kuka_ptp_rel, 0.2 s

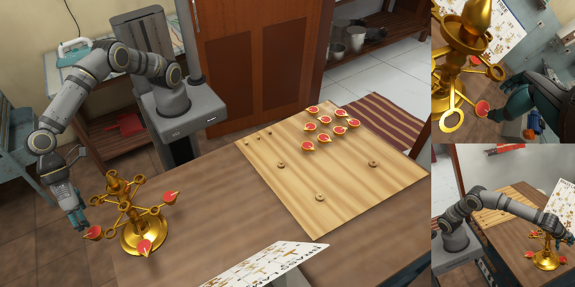R joints 56 41 6 67 30 51 -65, 471 -391 201, -1 0 -100, 100 -5 -1, 49, tips 12 8 105, 18 70 105, 3 70 105. Torso joints 592. Base. Camera 1013 -186 830, -66 24 -71, 44 89 -12

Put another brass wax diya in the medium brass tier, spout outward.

PTP_REL {A1 -2.08, A2 -2.42, A3 -0.85, A4 -4.09, A5 -1.81, A6 4.97, A7 5.06}
GRIP(49.7)
